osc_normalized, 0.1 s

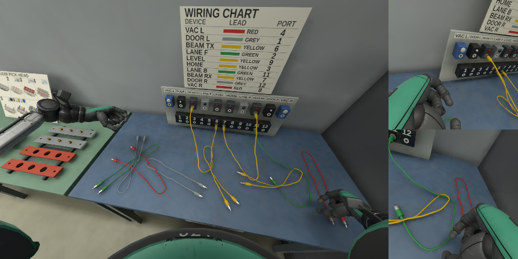R 211 -440 90, 13 19 -97, 79 -61 -1, 11, tips 15 28 124, 16 65 125, 6 44 74, -10 40 66, -22 39 59. L 481 290 216, -22 -73 -65, -97 24 5, 11, tips 17 -28 106, 17 -66 108, 6 -43 74, -10 -40 66, -22 -39 60. Base. Head 0 45. Camera 88 0 595, 70 0 -72, 0 -100 0

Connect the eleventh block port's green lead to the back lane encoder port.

[0.003, 0.004, 0.000, 0.008, -0.001, -0.001, 0.77, 0.000, 0.000, 0.000, 0.000, 0.000, 0.000, 0.000, 0.000, 0.000, 0.000, 0.000, 0.000, 0.000, 0.000, 0.000, 0.000, 0.000, 0.000, 0.000, 0.000, 0.000, 0.76, 0.000, 0.000, 0.000, 0.000, 0.000, 0.000, 0.000, 0.000, 0.000, 0.000, 0.000, 0.000, 0.000, 0.000, 0.000, 0.000, 0.000, 0.000, 0.000, 0.000]
